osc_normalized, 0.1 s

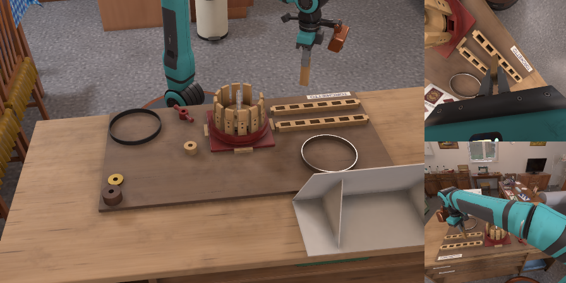R 395 447 212, 0 0 -100, -91 41 0, 11. Camera 1721 183 1049, -75 -3 -66, 0 100 -4

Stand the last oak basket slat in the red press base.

[0.043, -0.135, -0.024, -0.001, 0.002, -0.111, 1.00]
